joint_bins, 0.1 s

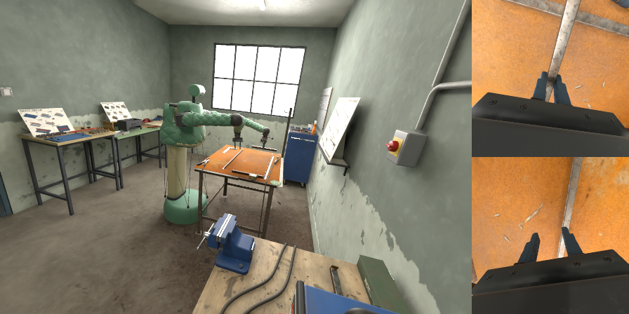R joints 99 8 -109 116 -96 83 -1, 551 144 131, 16 -18 -97, -94 -33 -9, 45. L joints 82 55 -89 97 85 -85 43, 813 358 123, -1 0 -100, 1 -100 0, 15. Torso joints 661. Base. Camera 1075 -1924 736, -24 92 -32, 96 28 9

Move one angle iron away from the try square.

127 124 128 123 136 134 138 103 128 128 128 128 128 128 128 0 128 128 128 128
